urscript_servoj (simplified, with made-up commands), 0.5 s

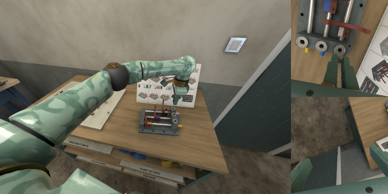R joints 142 31 -119 44 -128 156 122, 516 -369 481, 0 0 -100, 0 100 0, 110. L joints 95 3 -92 56 125 -107 14, 566 17 140, 0 0 -100, 96 28 0, 8. Torso joints 360. Base. Camera 136 30 525, 70 27 -66, 36 -93 0
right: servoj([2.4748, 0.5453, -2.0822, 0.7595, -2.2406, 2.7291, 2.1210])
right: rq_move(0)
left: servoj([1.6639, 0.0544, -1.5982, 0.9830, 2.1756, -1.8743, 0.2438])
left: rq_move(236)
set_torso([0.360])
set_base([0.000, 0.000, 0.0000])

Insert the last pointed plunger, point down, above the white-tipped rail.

right: servoj([2.4745, 0.5448, -2.0828, 0.7583, -2.2404, 2.7292, 2.1201])
left: servoj([1.6059, 0.0443, -1.6035, 0.9618, 2.1041, -1.8173, 0.2084])
left: rq_move(254)
set_base([0.000, 0.000, 0.0001])
